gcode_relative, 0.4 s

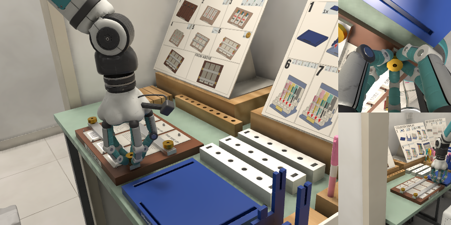R 422 -251 48, 0 0 -100, -93 37 0, 19, tips 0 -17 146, 17 -6 146, 10 15 146, -11 14 146, -17 -6 146. Base. Camera 205 -822 392, 45 81 -39, 85 -52 -9

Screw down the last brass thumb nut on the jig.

G91 G1 X0.3 Y0.3 Z-0.1 A0.1 B0.1 C0.9 S18.0
M100 (thumb) 0.0 -9.3 4.3
M100 (index) 11.8 -2.2 6.5
M100 (middle) 7.2 5.8 4.9
M100 (ring) -6.2 9.5 5.5
M100 (little) -14.3 -0.4 7.1
